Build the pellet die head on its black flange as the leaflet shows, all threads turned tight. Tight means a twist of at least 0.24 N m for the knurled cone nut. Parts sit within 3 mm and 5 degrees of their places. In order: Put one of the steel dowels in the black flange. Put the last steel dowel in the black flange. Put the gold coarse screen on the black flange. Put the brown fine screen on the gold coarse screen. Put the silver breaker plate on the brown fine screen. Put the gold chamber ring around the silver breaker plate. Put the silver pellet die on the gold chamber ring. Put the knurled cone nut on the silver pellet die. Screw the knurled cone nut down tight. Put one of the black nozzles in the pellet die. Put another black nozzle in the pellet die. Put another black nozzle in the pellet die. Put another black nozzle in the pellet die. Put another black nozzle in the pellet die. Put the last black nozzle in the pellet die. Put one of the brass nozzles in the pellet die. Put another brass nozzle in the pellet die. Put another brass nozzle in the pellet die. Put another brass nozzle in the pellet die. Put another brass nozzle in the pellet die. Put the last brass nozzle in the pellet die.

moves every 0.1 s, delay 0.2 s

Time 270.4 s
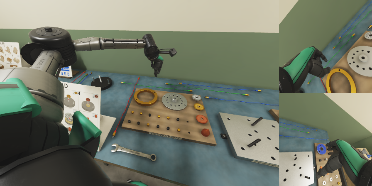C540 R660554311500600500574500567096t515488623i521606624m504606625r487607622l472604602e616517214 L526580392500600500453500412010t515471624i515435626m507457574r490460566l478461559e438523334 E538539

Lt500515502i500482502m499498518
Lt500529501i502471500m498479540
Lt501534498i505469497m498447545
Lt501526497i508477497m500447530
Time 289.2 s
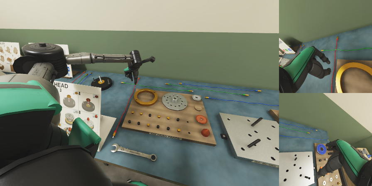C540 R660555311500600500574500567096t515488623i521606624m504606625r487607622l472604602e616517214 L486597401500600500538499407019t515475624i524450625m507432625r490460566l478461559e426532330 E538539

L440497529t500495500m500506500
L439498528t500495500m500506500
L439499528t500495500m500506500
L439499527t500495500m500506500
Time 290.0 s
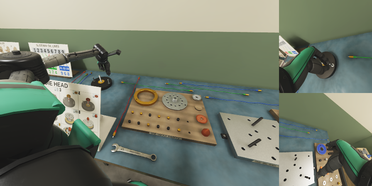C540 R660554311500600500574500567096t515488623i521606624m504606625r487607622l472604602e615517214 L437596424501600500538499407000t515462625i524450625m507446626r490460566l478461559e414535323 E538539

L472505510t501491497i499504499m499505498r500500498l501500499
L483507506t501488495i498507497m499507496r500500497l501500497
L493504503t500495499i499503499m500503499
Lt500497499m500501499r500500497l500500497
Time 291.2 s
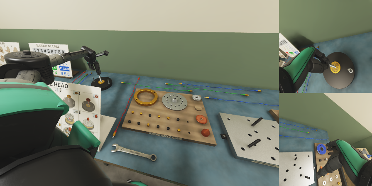C540 R660555311500600500574500567096t515488623i521606624m504606625r487607622l472604602e615517214 L418599431500600500538500407000t515458624i524450625m507450625r490459561l479460555e417536325 E538539

L535495494t500530499i500472498m499471499r500501503
L549496491500501500500i498482498m499482499
L558497487m499493499
L564499484r500499501
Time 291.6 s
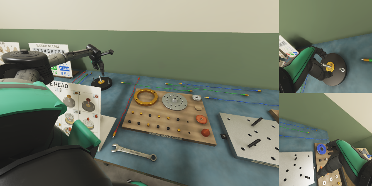C540 R660555311500600500574500567096t515488623i521606624m504606625r487607622l472604602e616517214 L429597430500600500538500407061t515491625i525416626m507415626r491460565l479461559e417535325 E538539

L565501481500501499500e510496507
L566502479500502499500e513494508
L564501477500503500500e516495510
L564502475499503500500e518496510
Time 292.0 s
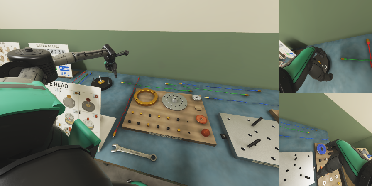C540 R660555311500600500574500567096t515488623i521606624m504606625r487607622l472604602e615517214 L455597423501600500537500407070t515496624i524411626m507410625r491460566l479461559e419534327 E538539

L563503473499504500500e521497511
L563504472500505500500e523497511
L562503471500506499500
L561505469500507499500
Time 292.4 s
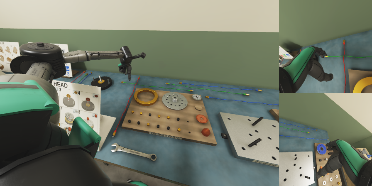C540 R659554311500600500574500567096t515488623i521606624m504606625r487607622l472604602e615517214 L481597413500600500532500405070t515496624i524411626m507410625r491460566l479461559e426532330 E538539

L560505468499508500500
L560505466499510500500e529498509
L559505465499512500500e528497507
L558504464500515499500e528498506
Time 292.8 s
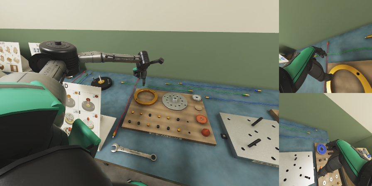C540 R660554311500600500574500567096t515488623i521606624m504606625r487607622l472604602e615517214 L506599401500600500522500403070t515496624i524411626m507410625r491460566l479461559e437532335 E538539

L556505462500517499500e528500505
L555506460500520500500e528501504
L554507459500523500500e528502503
L554507458499527500500e526503502
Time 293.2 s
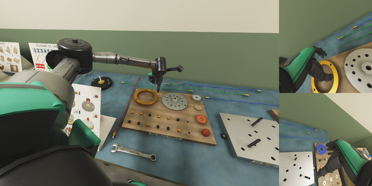C540 R660554311500600500574500567096t515488623i521606624m504606625r487607622l472604602e615517214 L530602386500600500501500400070t515496624i524411626m507410625r491460566l479461559e448531337 E538539

L553507457499530499500e525503501
L551508455499533499500e523504500
L549506454500537499500e522502499
L547507454500541500500e521502498
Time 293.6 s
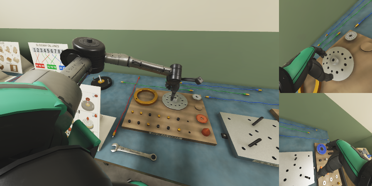C540 R659554311500600500574500567096t515488623i521606624m504606625r487607622l472604602e615517214 L552604368500600499463499407070t515496624i524411626m507410625r491460566l479461559e459531338 E538539

L544509455500544500500e521506498
L540509457499544499500e522505497
L535510461499542499500
L528507469500536498500
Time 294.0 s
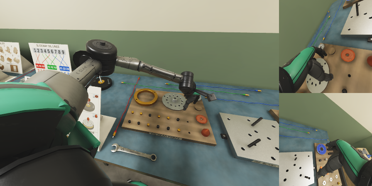C540 R660554311500600500574500567096t515488623i521606624m504606625r487607622l472604602e615517214 L571608350499600500418499443070t515496624i524411626m507410625r491460566l479461559e469533338 E538539

L520509475500529499500
L513507483500520499500
L508507490500513499500
L503504496500507499500
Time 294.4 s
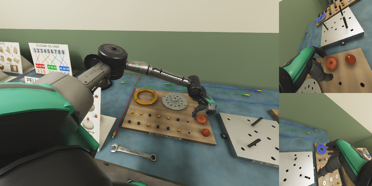C540 R660555311500600500574500567096t515488623i521606624m504606625r487607622l472604602e615517214 L582612338499600500401499487070t515496624i524411626m507410625r491460566l479461559e477537336 E538539

hold
hold
L500500500
L500501500t500496500i500502500m500503500
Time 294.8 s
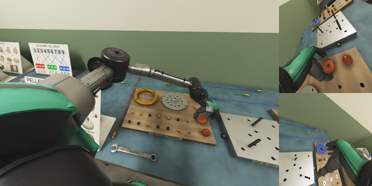C540 R660555311500600500574500567096t515488623i521606624m504606625r487607622l472604602e615517214 L583613336500600500400500496070t515496624i524411626m507410625r491460566l479461559e479539335 E538539

L499508502t500494500i500504500m500505500
L498514503499499500500t500494500i500504500m500505500
L498513502t500495500i500504500m500505500
L499507501t500495500i500504500m500505500
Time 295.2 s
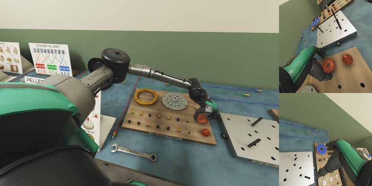C540 R660555311500600500574500567096t515488623i521606624m504606625r487607622l472604602e615517214 L583615336500600500400500496063t515492624i524413626m507414625r491460566l479461559e479540335 E538539

Lt500496500i500505500m500505500
Lt500496500i500505500m500505500
Lt500496500i500505500m500501500
Lt500501500i500505500m500499500
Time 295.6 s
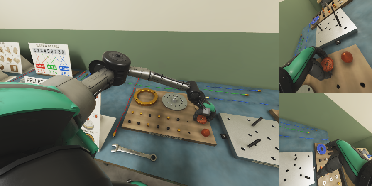C540 R660555311500600500574500567096t515488623i521606624m504606625r487607622l472604602e615517214 L583618337500600499400500495053t515487624i524419626m507419625r491460566l479461559e479542335 E538539

Lt500498500i500501500m500502500
Lt500491499i500503499m500505499r499500498l500500499
Lt501485498i499505499m500507498r499500497l501500497
Lt501485498i499506499m500507498
L500499500t501485498i499507499m499508498r500500497l501499497
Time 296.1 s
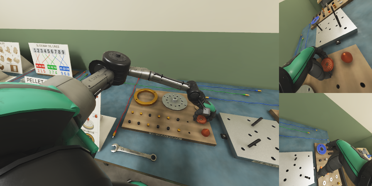C540 R660555311500600500574500567096t515488623i521606624m504606625r487607622l472604602e615517214 L583618337500600499400500495052t515487624i524421626m507420625r491460566l479461559e479542335 E538539

L500494500r500500497
L500487501m500508499l500500498
L498476503500497500500r500499497l500500498e495484502
L495467506500493500500e491477503
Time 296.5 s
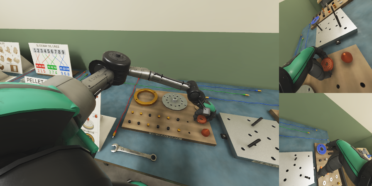C540 R660555311500600500574500567096t515488623i521606624m504606625r487607622l472604602e615517214 L583618337500600499400500495049t515485624i523421625m506421625r490460561l479460556e479542335 E538539

L489457514500484500500r500499497l500499498
L482453522500475500500
L474453532500465500500
L467460539500459501500r500499498l500499498e476473502
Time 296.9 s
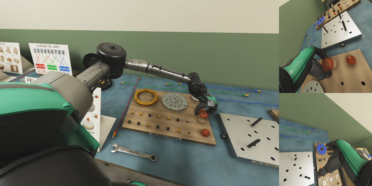C540 R660555311500600500574500567096t515488623i521606624m504606625r487607622l472604602e615517214 L581606340500600499401500484049t515485624i523422625m506421625r490459558l478460553e475534336 E538539

L461467544500455501500e478479500
L457474545501455501500e478484499
L453478546501458500500e479488499
L450484546500461501500e480493499
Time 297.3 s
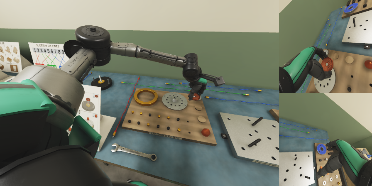C540 R659554311500600500574500567096t515488623i521606624m504606625r487607622l472604602e615517214 L568589354501600499424500436049t515485624i523422625m506421625r490458556l478458551e465523337 E538539

L448487546500464501500e480496499
L446492544500468501500e480499499
L445494543500472501500e478499498
L444496542500475501500e476500497
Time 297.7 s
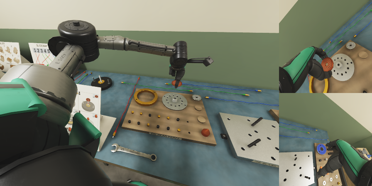C540 R660554311500600500574500567096t515488623i521606624m504606625r487607622l472604602e615517214 L548581372501600500469500405049t515485624i523422625m506421625r490458556l478458551e456520337 E538539

L443499540500478501500
L443499538500482501500
L441502537500485501500
L441503535500487501500e474506494
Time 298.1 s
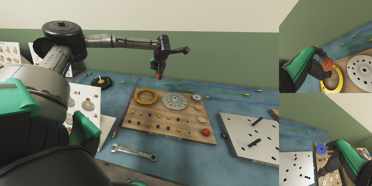C540 R659554311500600500574500567096t515488623i521606624m504606625r487607622l472604602e615517214 L526579389501600500505500400049t515485624i523422625m506421625r490458556l478458551e445520335 E538539

L440504534500489500500e475504493
L440504532500490500500
L439506530500492501500
L439506529501494501500
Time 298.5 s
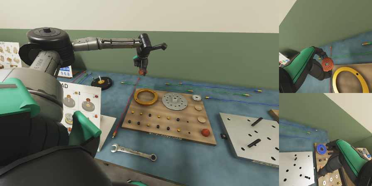C540 R660554311500600500574500567096t515488623i521606624m504606625r487607622l472604602e615517214 L505581402501600500522499403049t515485624i523422625m506421625r490458556l478458551e435523333 E538539

L438508528501495500500
L437510526500496500500
L437510524500497500500
L436511522e484506491
